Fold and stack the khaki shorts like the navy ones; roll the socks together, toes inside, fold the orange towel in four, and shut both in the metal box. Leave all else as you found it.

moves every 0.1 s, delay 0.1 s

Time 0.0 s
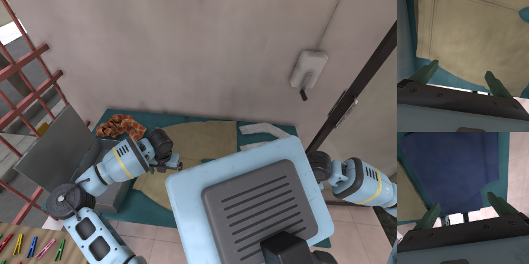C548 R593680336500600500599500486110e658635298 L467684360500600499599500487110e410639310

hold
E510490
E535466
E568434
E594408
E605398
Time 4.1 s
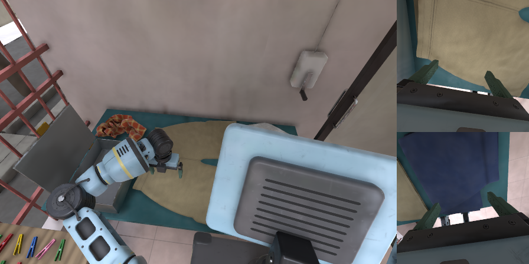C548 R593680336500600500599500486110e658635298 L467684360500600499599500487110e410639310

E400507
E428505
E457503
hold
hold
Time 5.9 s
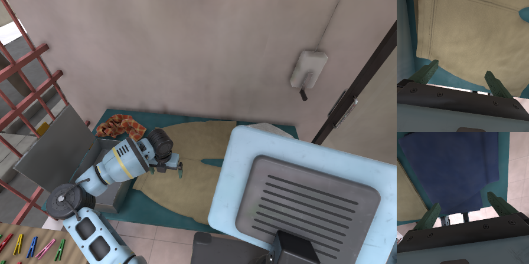C548 R593680336500600500599500486110e658635298 L467684360500600499599500487110e410639310

E549511
hold
hold
hold
hold
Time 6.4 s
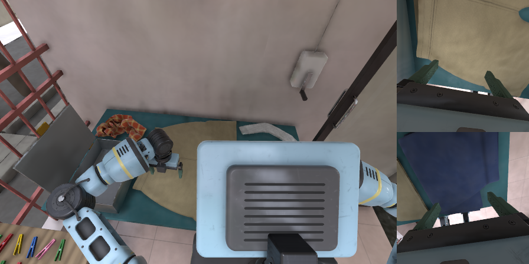C548 R593680336500600500599500486110e658635298 L467684360500600499599500487110e410639310

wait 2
B501501500
B508504500
B518510500
B530516500
B539521500
B547525500
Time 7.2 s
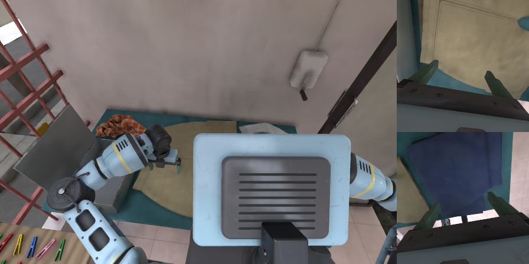C548 R590680344500600500599500486110e656635306 L465683367500600500599500487110e407639318

B552527500
B555529500
B554530500
B551528500
B547525500
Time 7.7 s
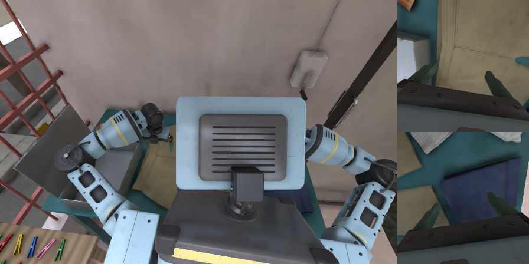C548 R579680374500600500599500486110e644635336 L453684398500600499599500487110e396639348

B540521500
B530516500
B520511500
B509505500
hold
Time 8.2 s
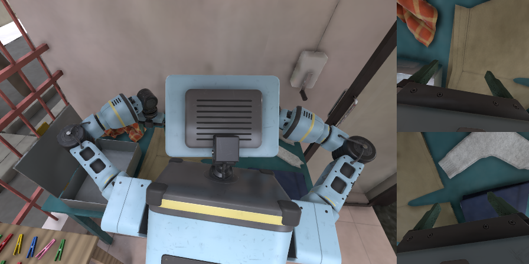C548 R570680396501600500599499486110e636635357 L445684419500600499599500487110e388639369

hold
hold
hold
hold
hold
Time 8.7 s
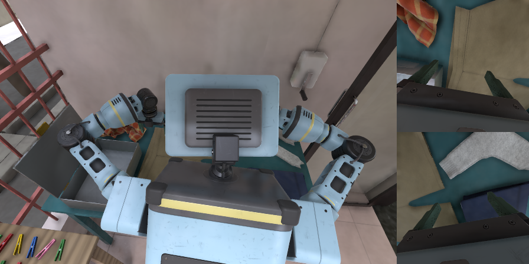C548 R570680395500600500599500486110e636635357 L445684419500600499599500487110e388639370

R496500511501500500495 L502500505500500500495
R493501523502500500490 L504501510500500500490
R490502531503500499500 L506502514
R489502535504500499493 L507502516500500500493
R487503538504500500500 L507502517
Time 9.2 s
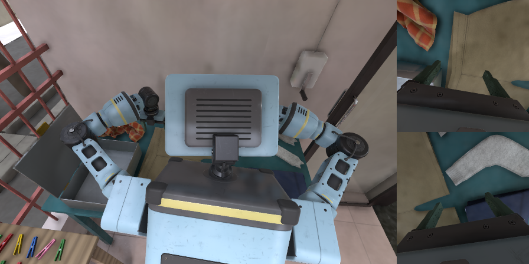C548 R568680404501600503599499486100e632635362 L447684423500600499599500487100e390639372

R486505541504500500493e477501518 L508503518500500500493
R485506544505500500500e473498519 L508505519
R485507546505500499492 L508506520501500500492
R485509548505499499500 L509507521
R485509547506499500492 L509507521501500500492
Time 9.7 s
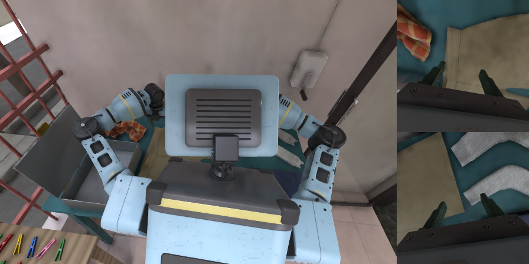C548 R560683427502600510599499486078e617636372 L451686433500600499599500487078e397640379

R485511545506500500500 L508509520e515498511
R486511543506500499493 L508509519500500500493e516498511
R488512539506500499500 L507509517e514503510
R490514535505500500495 L506511514500500500495e511507508
R492514530505500500500 L505511512e510506507
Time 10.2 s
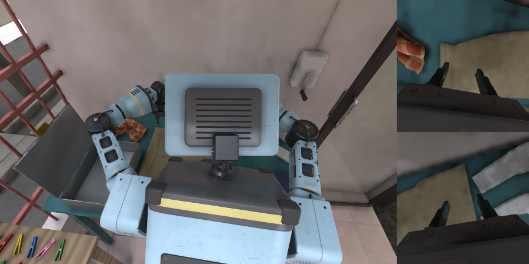C548 R552689450503598519599500487063e599639380 L455691444500600500599500487063e405640386

R494513524504500500500 L504511510501500500500e508502505
R496516519503500500500 L504515508e506506504
R496518515 L503517506e505509504
R497520512 L502519505e504509503
R498518511501500499500 L502517505e504505502
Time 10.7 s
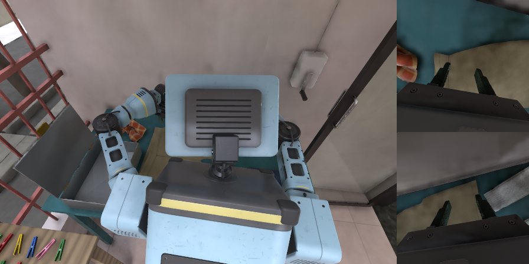C548 R549698463503597524599500487058e586645383 L457699449500600500599500487058e410644389

R498518510 L501517503
R498515508501500500500 L501514504
R499509504 L501509502
R500502502501500500500
hold
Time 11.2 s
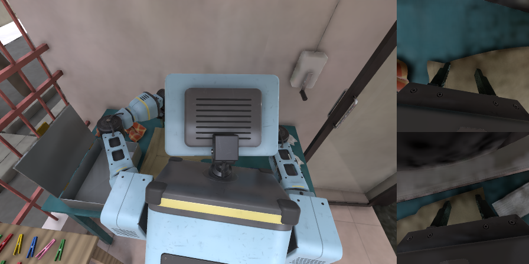C548 R548706467504597525599500487058e579650384 L458707451500600500599500487058e412647390

hold
R500503500 L501503499
R500506499 L501506498
R500508499 L501508497
R500508499 L502508497
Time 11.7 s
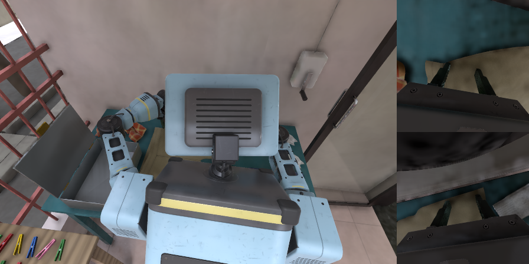C548 R548707467504597526599500487058e579650384 L458708451500600500599500487058e411647390

R500507499 L502507497
R500506499 L501506498
R500505499 L500504499
R500505499
hold
